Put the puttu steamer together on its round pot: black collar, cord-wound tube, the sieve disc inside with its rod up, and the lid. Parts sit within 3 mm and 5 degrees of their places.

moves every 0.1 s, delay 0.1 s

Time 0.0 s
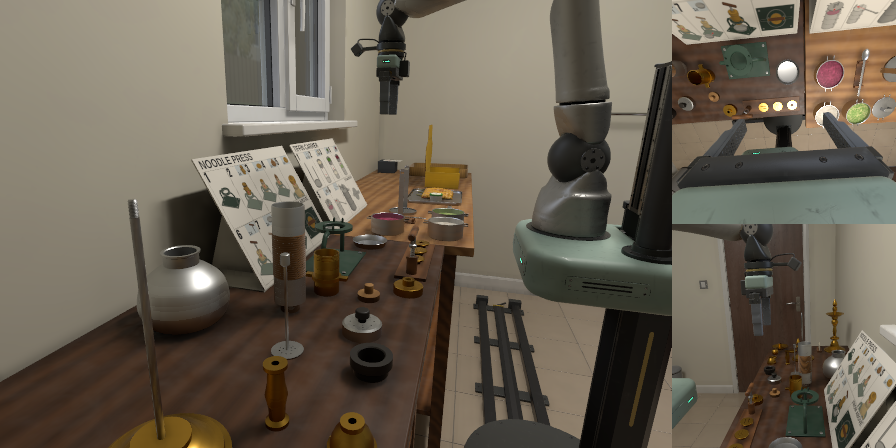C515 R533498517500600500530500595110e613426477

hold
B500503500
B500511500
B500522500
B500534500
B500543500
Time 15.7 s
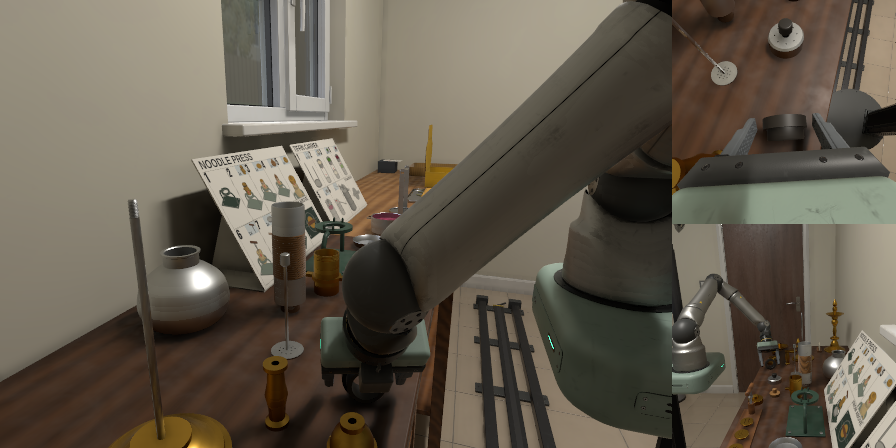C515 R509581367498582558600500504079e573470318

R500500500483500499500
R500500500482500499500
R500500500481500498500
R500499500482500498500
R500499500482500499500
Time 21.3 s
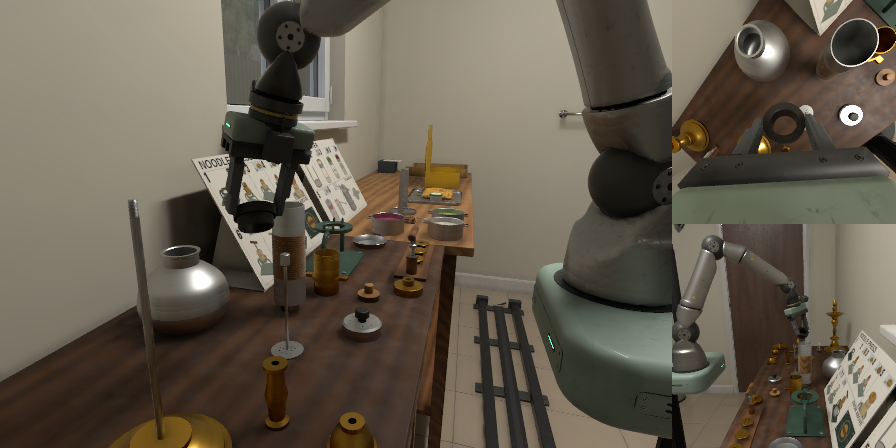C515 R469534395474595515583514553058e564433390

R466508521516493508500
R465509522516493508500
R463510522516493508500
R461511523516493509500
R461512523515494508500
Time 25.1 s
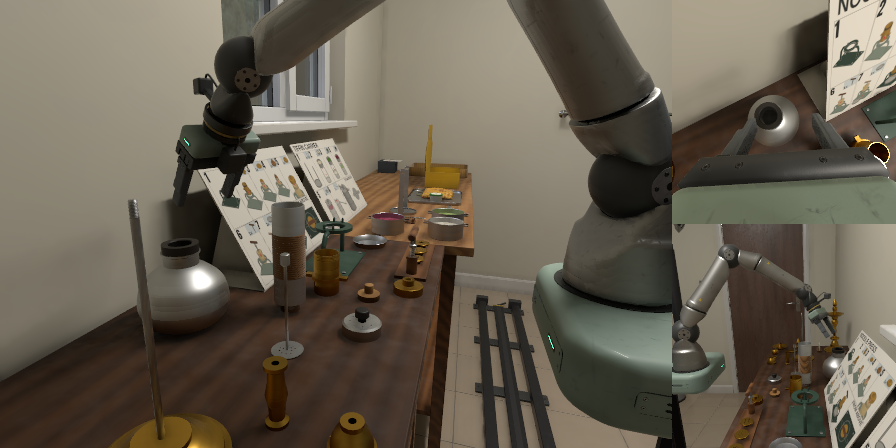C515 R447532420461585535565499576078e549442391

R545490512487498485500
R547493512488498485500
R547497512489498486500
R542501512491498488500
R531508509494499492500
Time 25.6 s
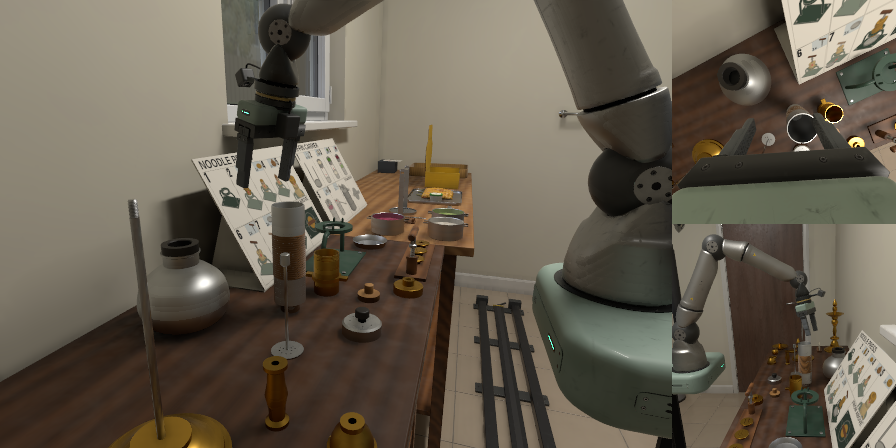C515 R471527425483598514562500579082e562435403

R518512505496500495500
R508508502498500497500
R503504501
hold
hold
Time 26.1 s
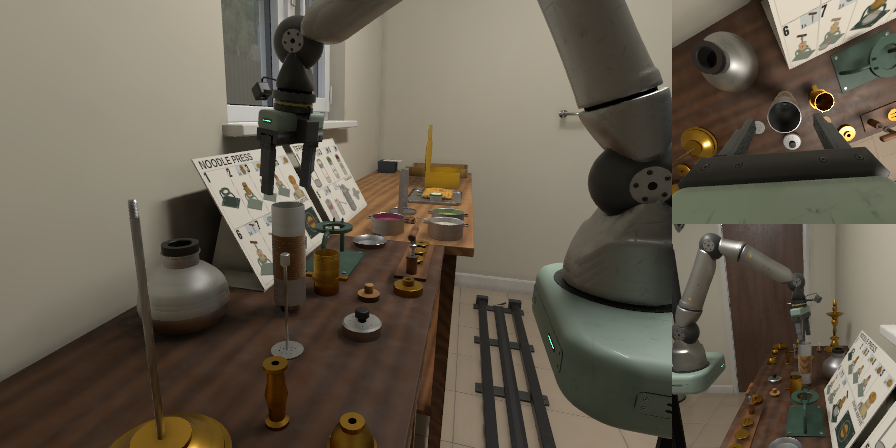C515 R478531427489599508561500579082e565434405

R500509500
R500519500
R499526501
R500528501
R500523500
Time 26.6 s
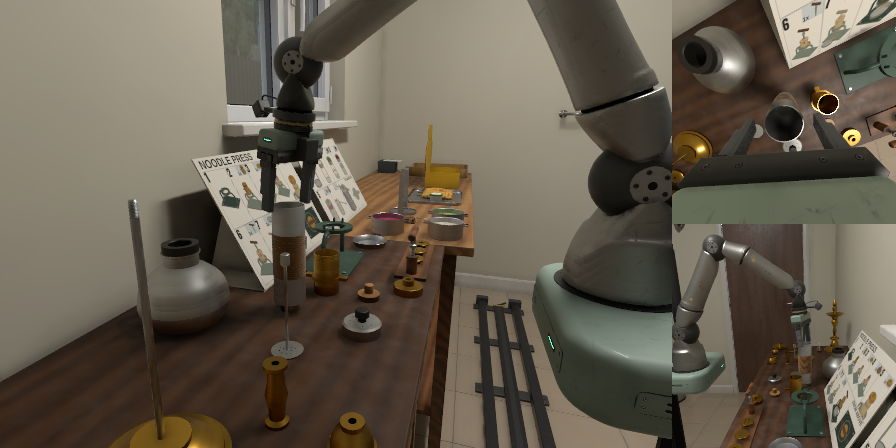C515 R478540427489599508561500579082e562436406

R500516500
R500508500
R500503500
hold
hold
R500500500500500500460
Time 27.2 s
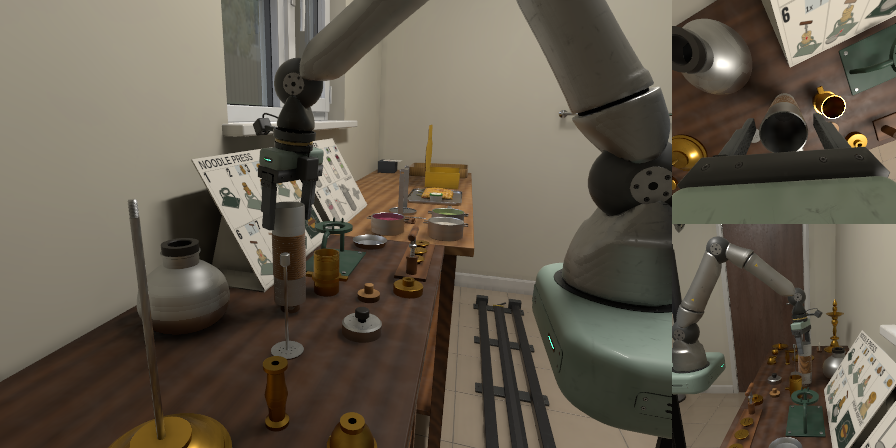C515 R478546427489599509561500579082e559437407

R500500500500500500460
R500500500500500500460
R500500500500500500490
R500500500500500500490
R500500500500500500490
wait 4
R500490500
R500477500
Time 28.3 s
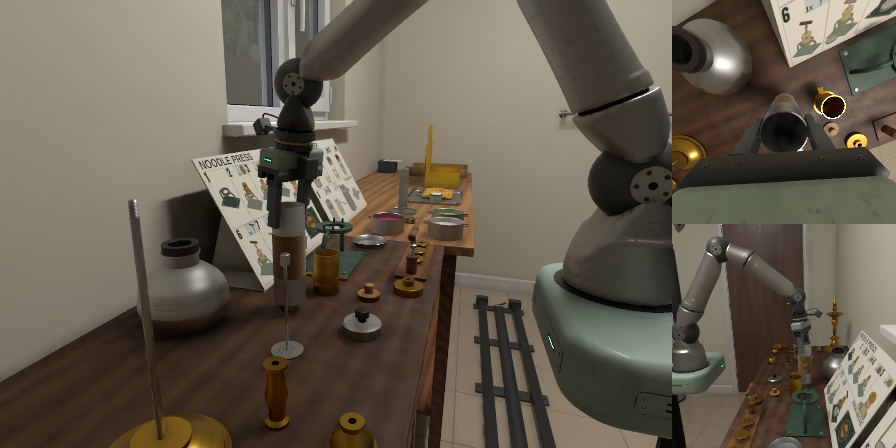C515 R478546427489599509561500579057e559438407

R499462500500499500500
R498452500500498500500
R494448498500496500500
R488448496500493501500
R479452495500492501500
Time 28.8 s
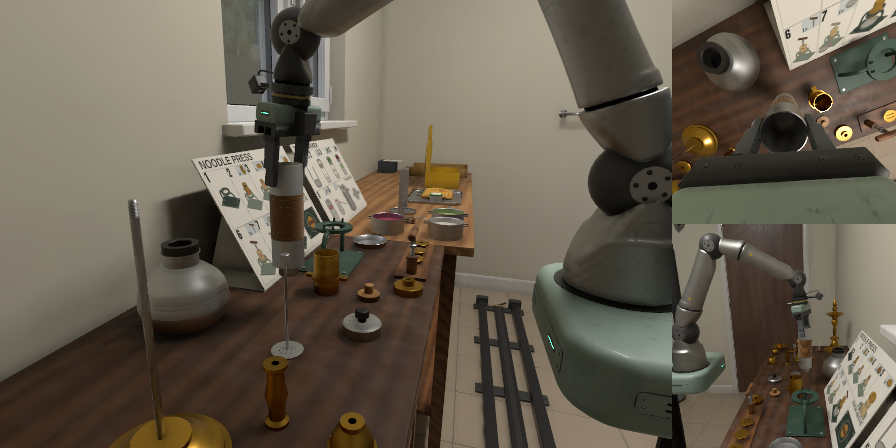C515 R477525427490599508558500581057e566434405

R472457493500491500500
R462466490500490500500
R456474488500490501500
R452483487500491501500
R450489487500491501500
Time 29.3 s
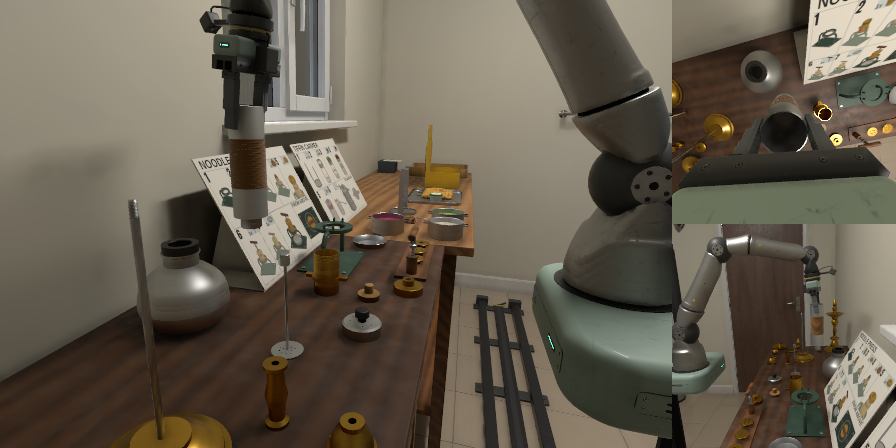C515 R460504423488599506543500590057e556439406

R452494487500492501500
R457496489500494501500
R469499492
R479503495500498501500
R490501498
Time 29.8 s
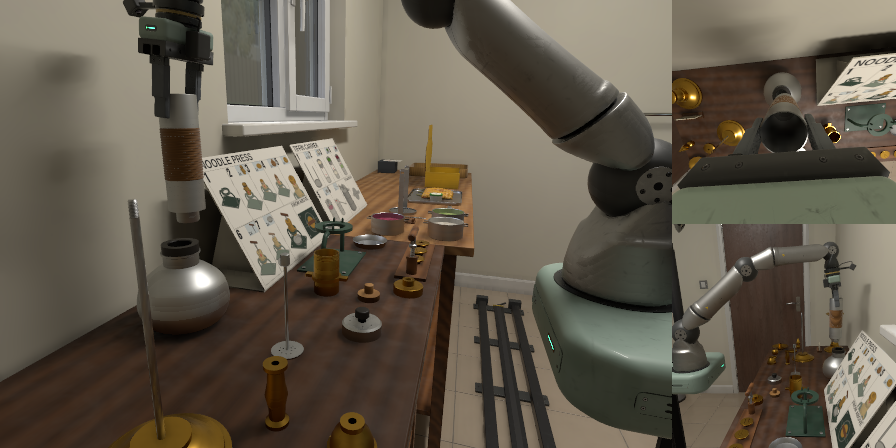C515 R436501417488599504531500595057e532459406

R497500499
hold
hold
R500508500
R501516500
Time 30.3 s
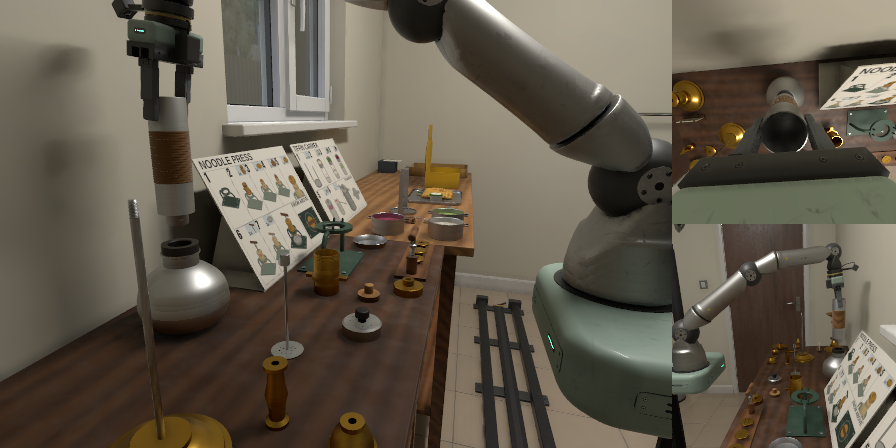C515 R433502417487599504530500595057e529462406

R501517501
R500514501
R500511500
R501509500
R501508500
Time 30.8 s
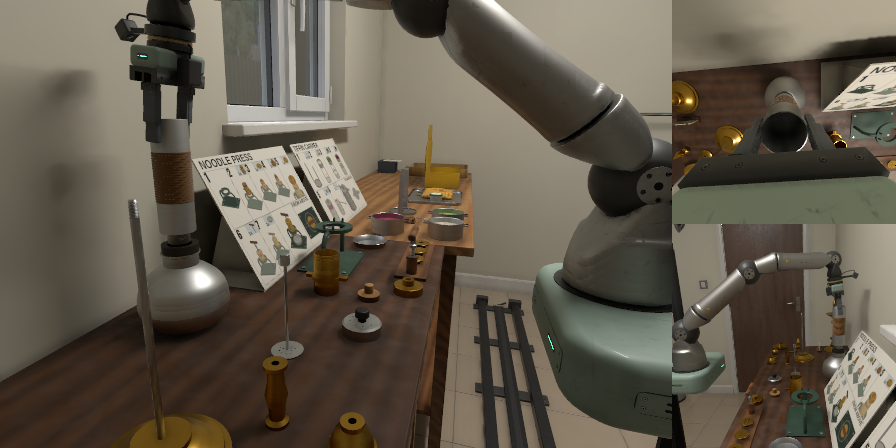C515 R433510417487599504530500595057e531460406

R500509500
R500509500
R500507500
hold
hold
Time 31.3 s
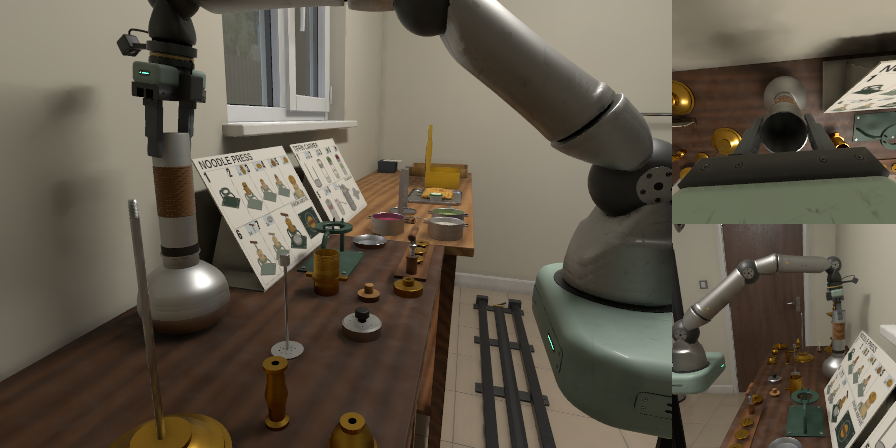C515 R434515417487599504530500595057e531460407

R500502500500500500522
hold
hold
hold
hold
hold
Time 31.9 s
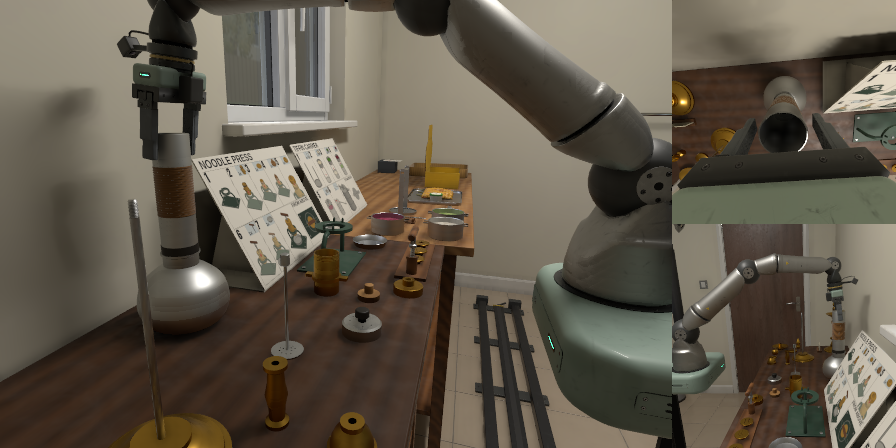C515 R434516417487599504530500595079e531460407

R500489500
R501478500
R502471500
R503470499
R510479495
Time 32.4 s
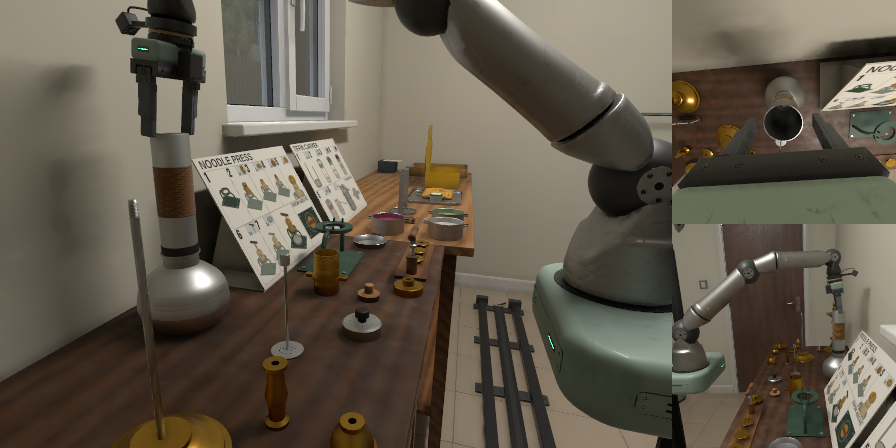C515 R434506417487599504530500595079e531460406

R520493489500500499500
R531509485e532467499
R537523482500500499461
R539531481
R537534481499500498500
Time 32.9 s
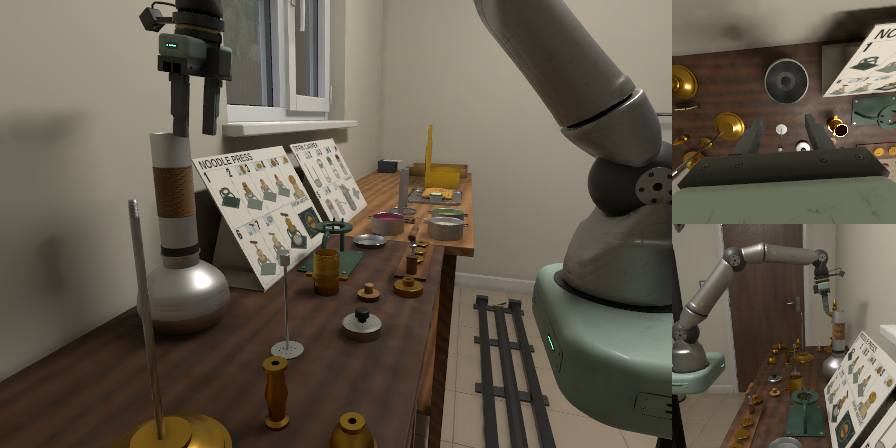C515 R449509409488599504530500595044e544447404

R537536482
R537536482
R537535482500500498500
R535535482
R532533484499500498500
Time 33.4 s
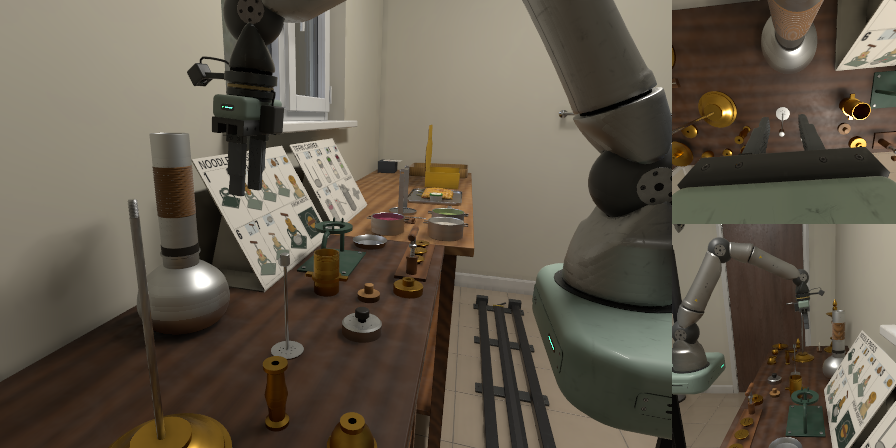C515 R469529399490599504530500595040e558437401

R530528486
R523522489
R515515492
R508508496
hold
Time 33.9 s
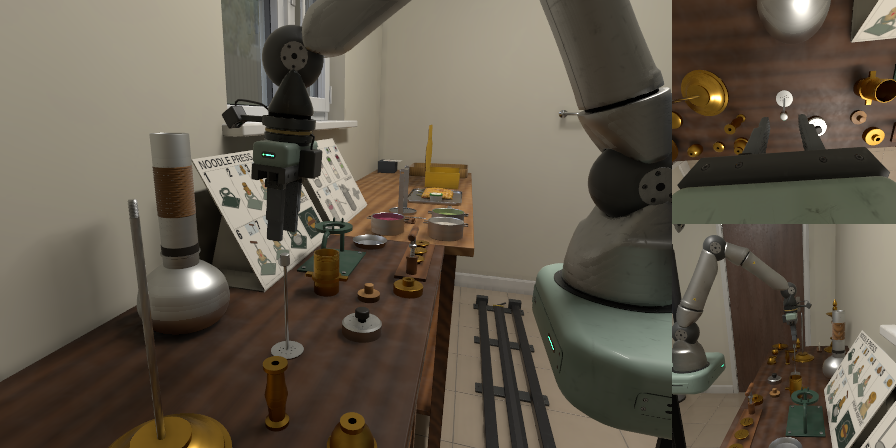C515 R481541392492600503530500595040e562435398

hold
hold
R500510500
R500519500
R500521500
R500516500
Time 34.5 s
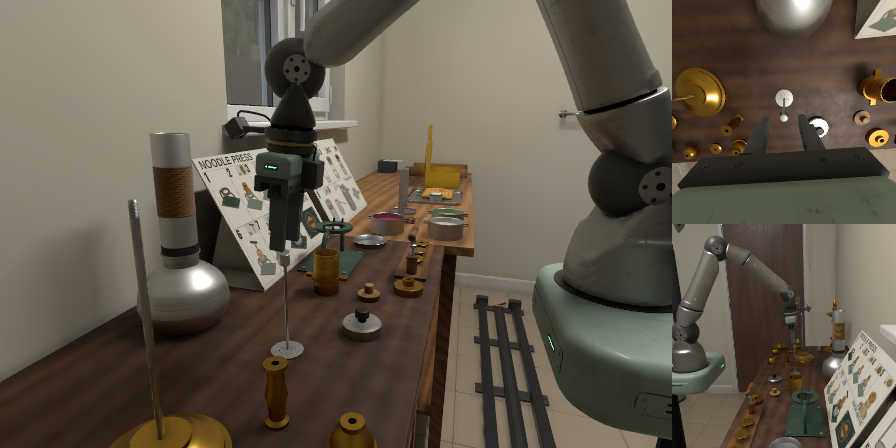C515 R481546392492600503530500595040e560436398

R500510500
hold
hold
hold
R500500500500500500460
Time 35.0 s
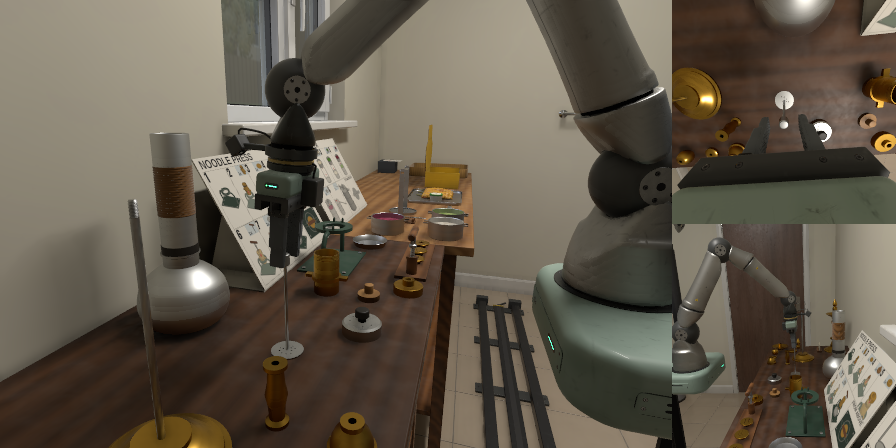C515 R481550392492600503530500595040e558437398

hold
hold
hold
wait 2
R500489500
R500477500
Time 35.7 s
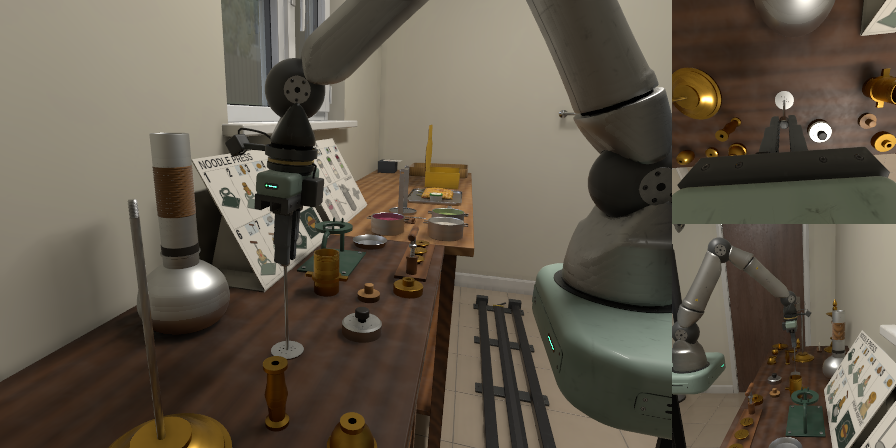C515 R481550392492600503530500595012e558437398

R500464500
R500455500
R500449500
R500448500
R499448500500500501500
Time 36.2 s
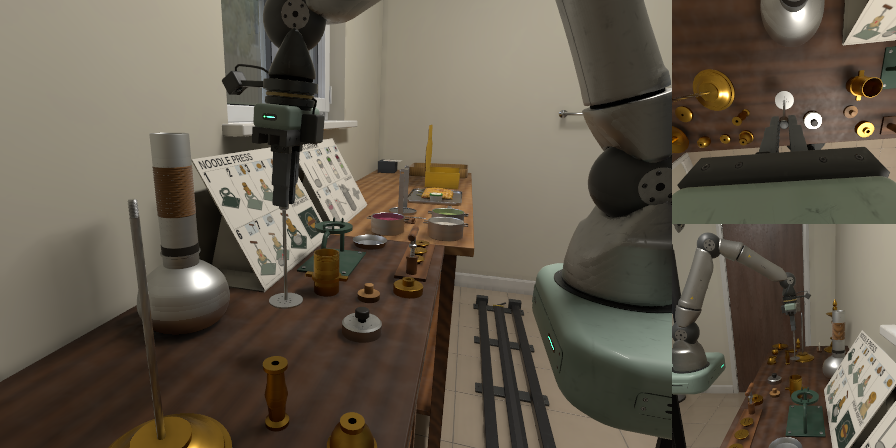C515 R481527392491600503530500595012e568432397

R499447500500500503500
R497447501501500504500
R495448503501500504500
R490449505500500504500
R486450508500500505500
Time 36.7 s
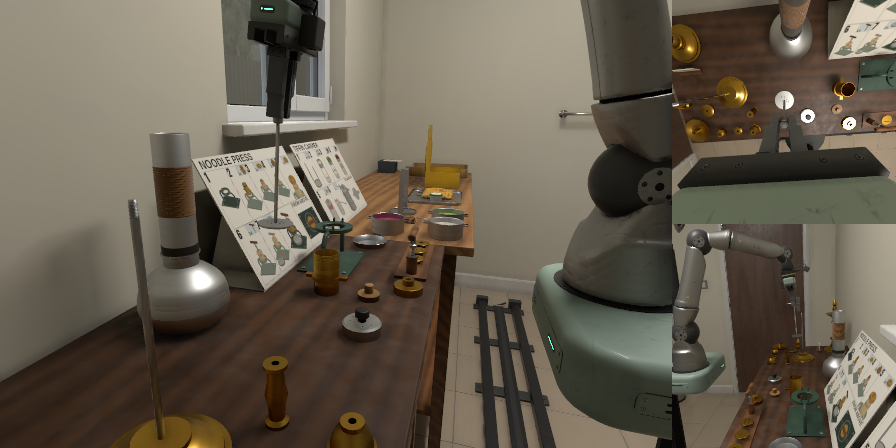C515 R480497393485599504530501595012e578429396

R480453511501500505500
R474457514501500506500
R468462518501500506500
R464468522501500505500
R459473524500500505500
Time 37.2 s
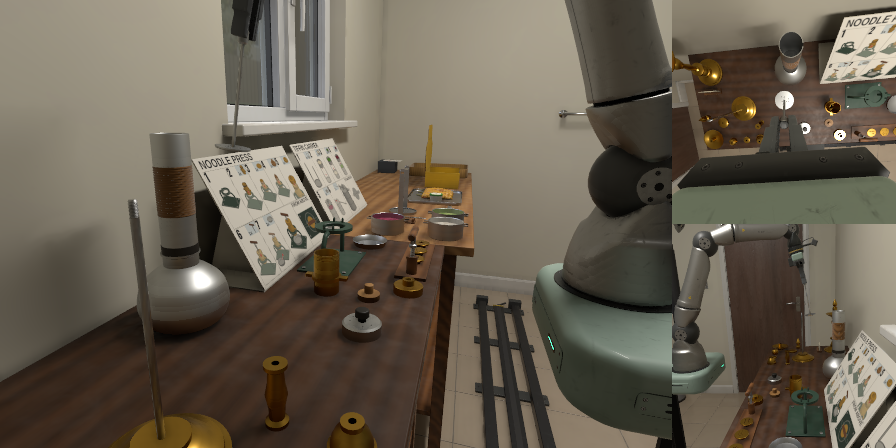C515 R468475399476597505530503595012e572431397

R457478525500500505500
R459483524501500504500
R464490521501500503500
R473500515501500503500
R483507510
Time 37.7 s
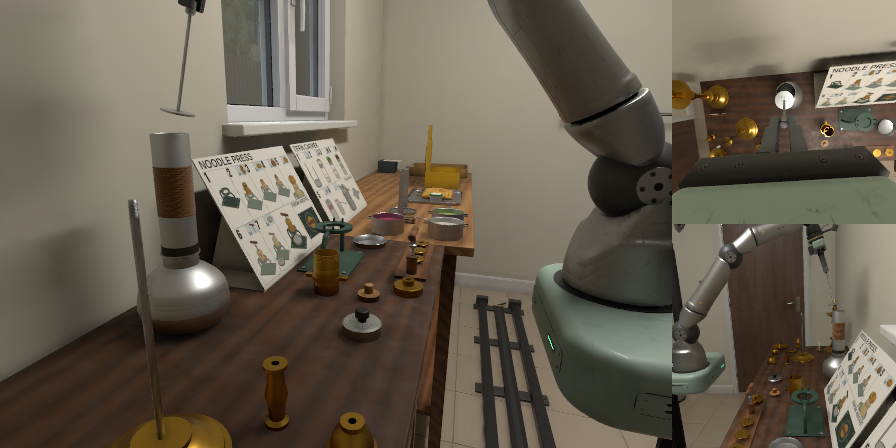C515 R447463412470595505530504595012e548444403

R492505505
R497503502
hold
hold
R500507499
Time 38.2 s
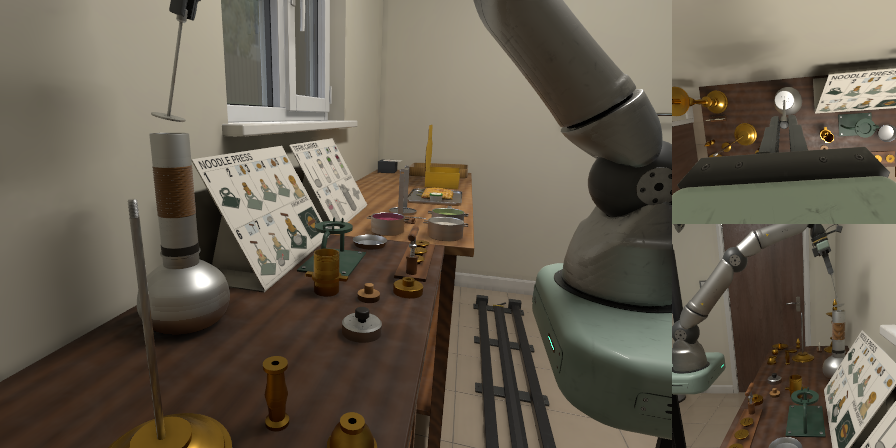C515 R443465415468595506530504595012e544447404

R500512499
R500511500
R500510500
R500509500500500499500
R499508500
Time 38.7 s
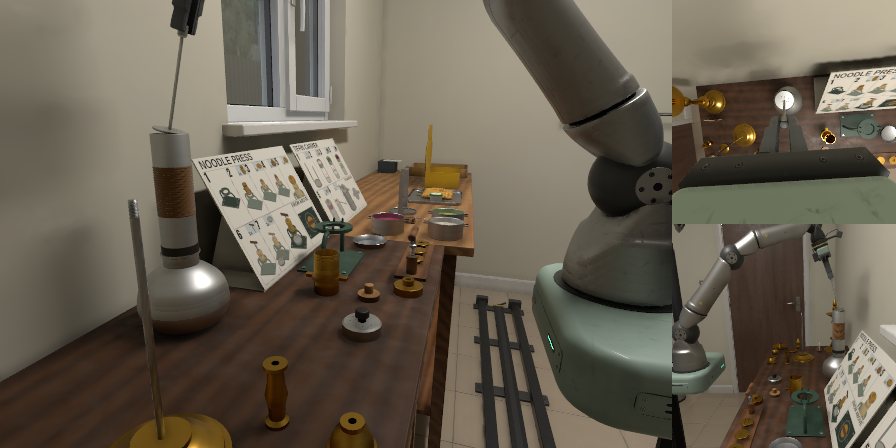C515 R443471415468595506530504595012e547445404

R496514500500500497500
R495519500500500496500
R492527501499500494500
R492532501499500493500
R490535501499500493500
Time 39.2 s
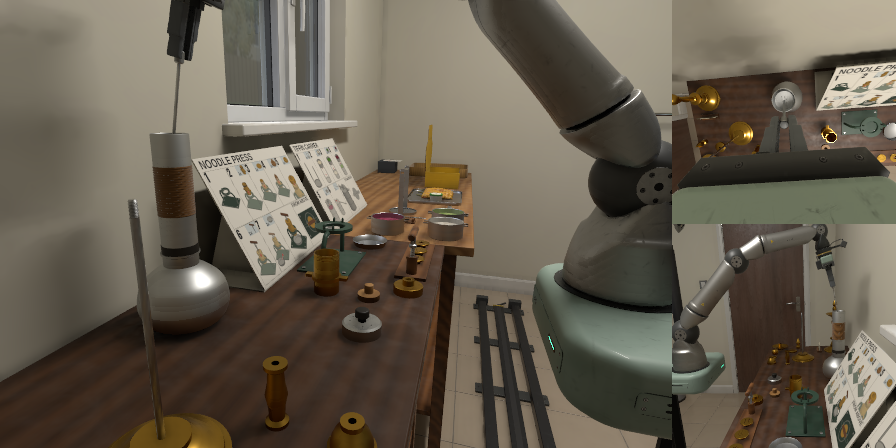C515 R440481416476597505530503595012e542449404

R491535501499500493500
R491535502499500493500
R491535502499500493500
R492531501500500495500
R495527500500500496500
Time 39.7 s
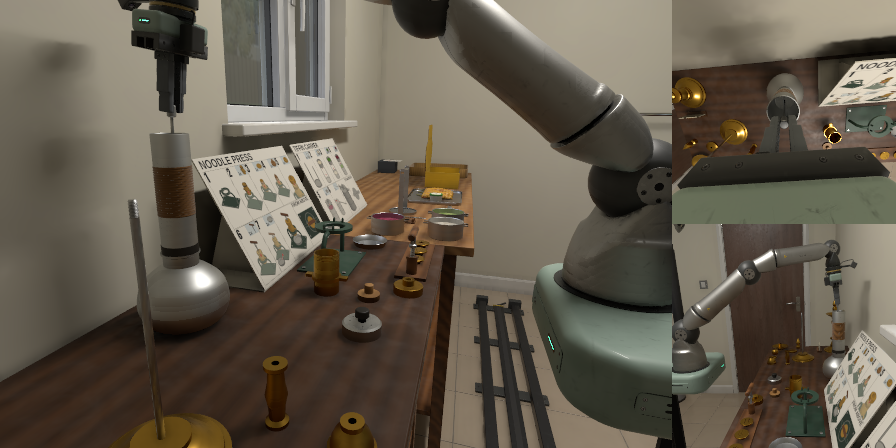C515 R435501416489599503530500595012e531461406

R498524500
R499524500
R500518500500500500500
R500512500
R500506500
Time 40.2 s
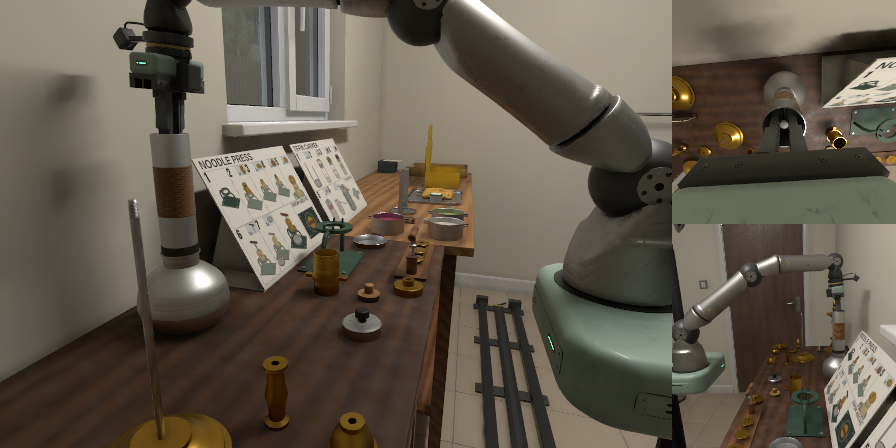C515 R434513416492600503530500595012e529463406

hold
R500500500
hold
R500500500500500500510
R500500500500500500507
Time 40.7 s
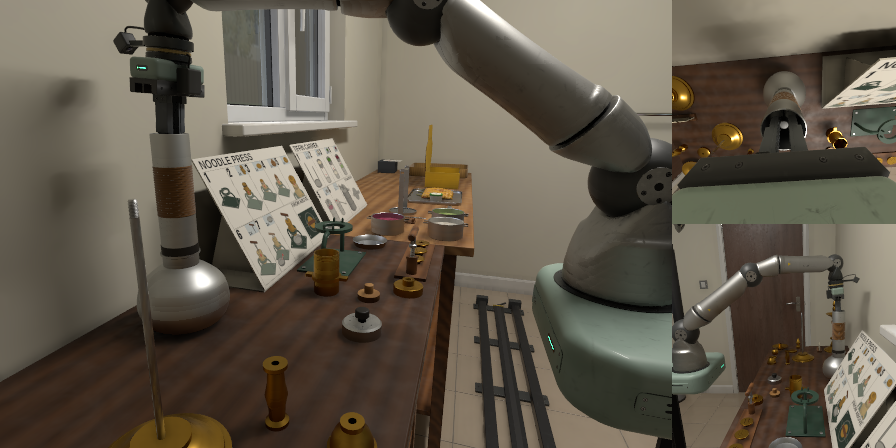C515 R434513416492600503530500595012e529463406

hold
hold
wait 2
R500489500
R501478500
R503473500
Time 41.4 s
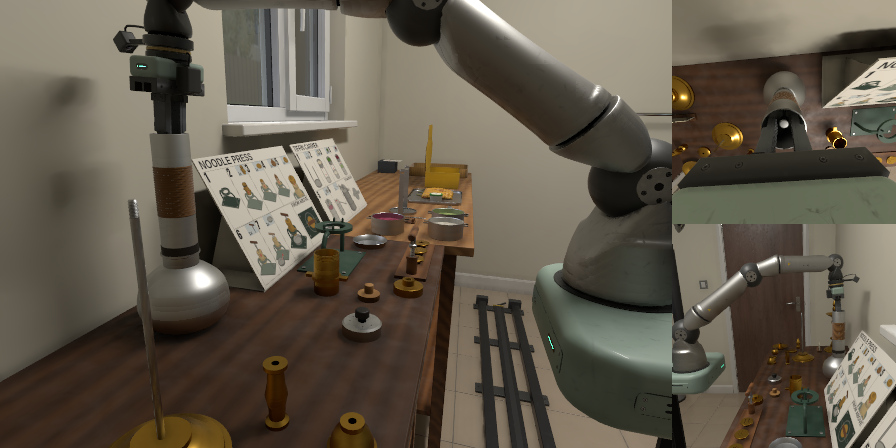C515 R434512416492600503530500595019e529463406

R507474499
R517485498
R529499497500500501500e537459505
R538513496
R543524495500500501531
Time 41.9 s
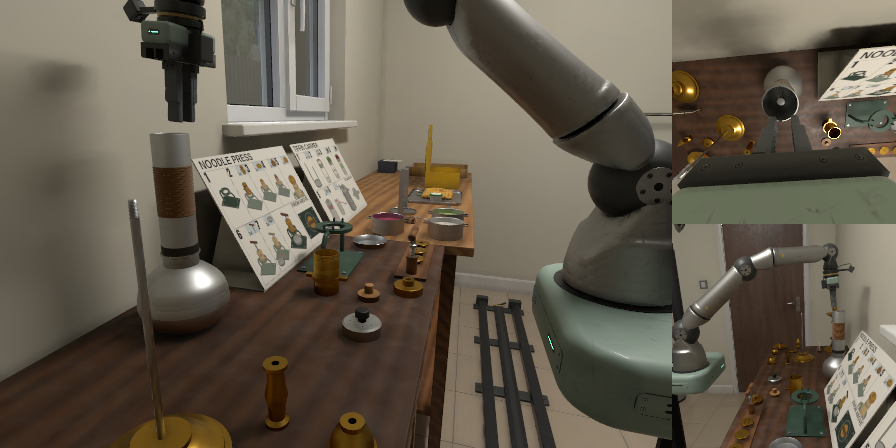C515 R442503415491600503530500595019e537454406

R544530495501500502500
R544532496
R543533496500500501500
R542534495500500501500
R543533495500500502500
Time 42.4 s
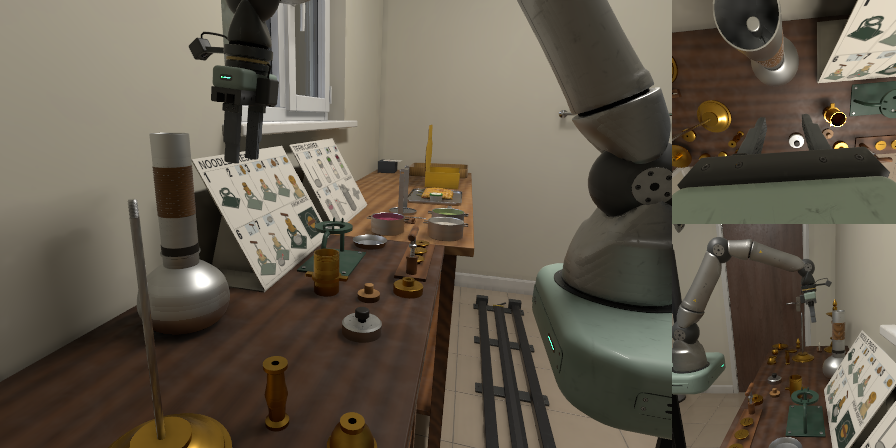C515 R465519412488599504530500595050e560437404

R543533496
R543533496501500501500
R542533495501500502500
R540534495
R539536496500500501500
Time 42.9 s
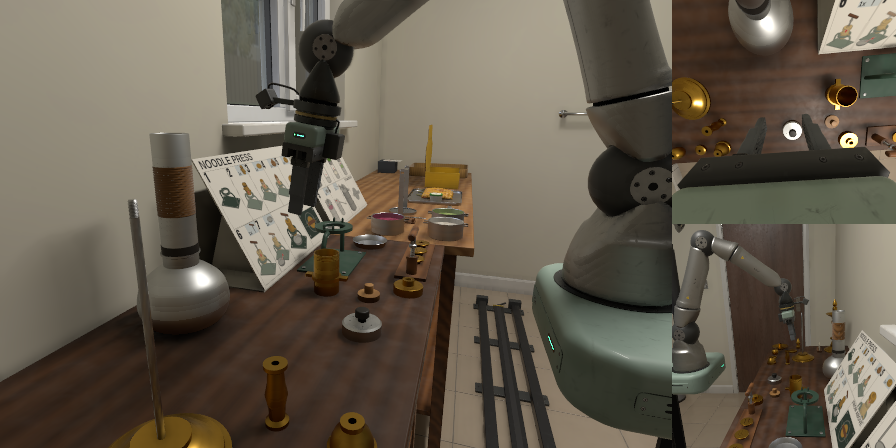C515 R489537409484598505530500595050e574430401

R536539497501500501500
R533541497501500501500
R526543497500500501500
R519541498500500501500
R511533498
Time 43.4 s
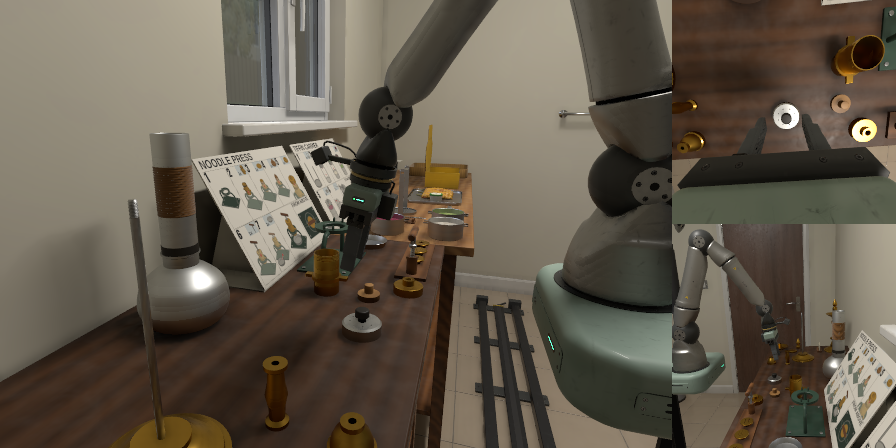C515 R507559407481598506530500595050e574430400

R505524499
R501513500
hold
R500500500
hold
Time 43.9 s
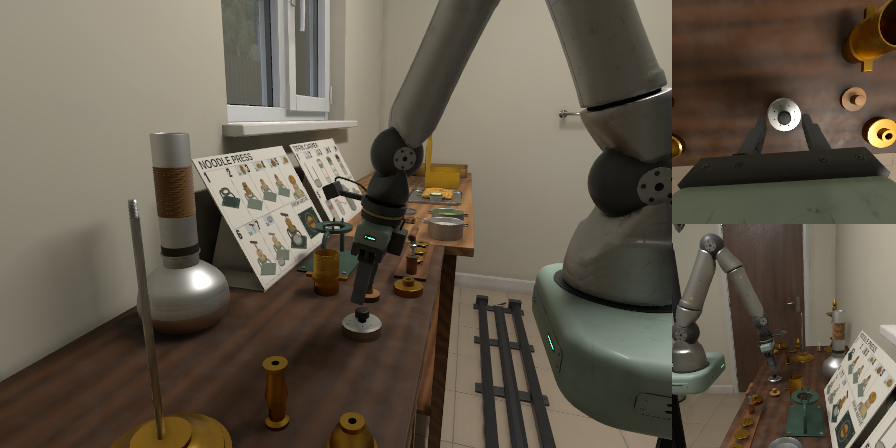C515 R510570407481598506530500595050e565433400

R500501500
R500509500
R500520500
R500523500
R500520500
R500512500
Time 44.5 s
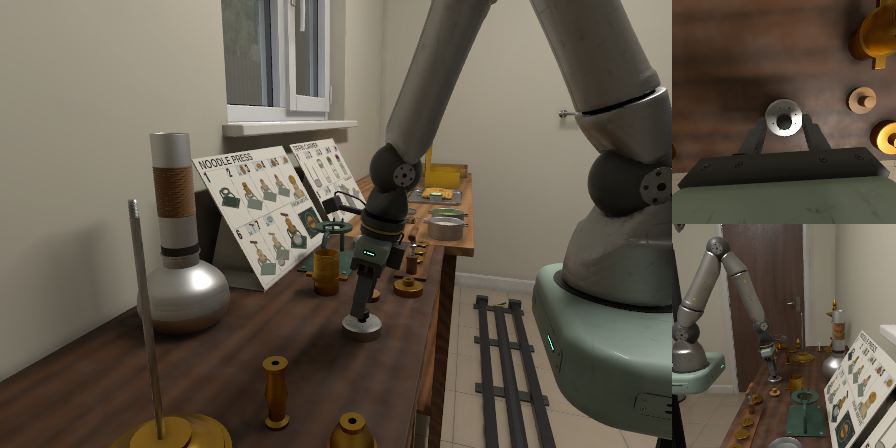C515 R510576407481598506530500595050e558437399

hold
R501500500500500501500
hold
hold
R500500500500500500460
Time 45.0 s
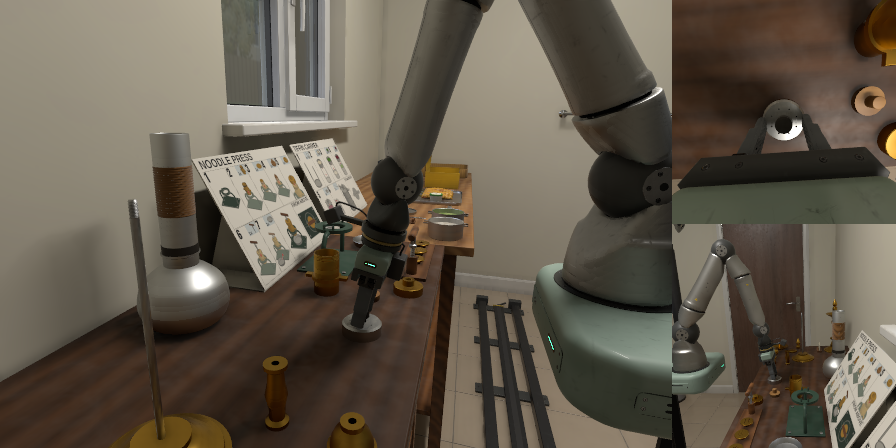C515 R510580407480598506530500595050e555439398

R500500500500500500460
R500500500500500500462
hold
hold
hold
R500489500
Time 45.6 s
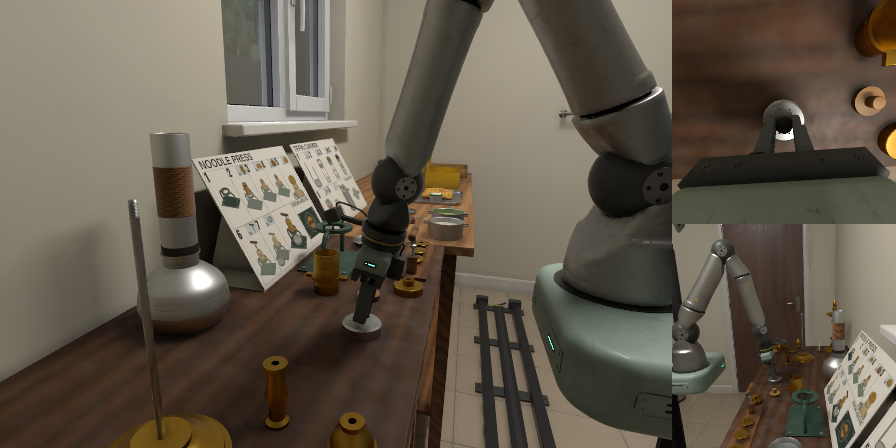C515 R510580407480598506530500595022e555439398

R500476500
R500463500
R500453500
R500446500
R500445500
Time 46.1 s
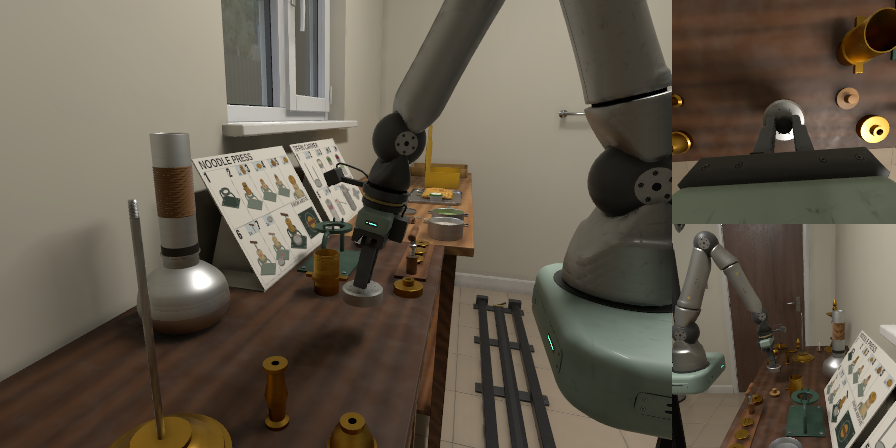C515 R510565407480598506530500595022e571431400

R497446500
R494447500
R488447501
R482449502
R475452503
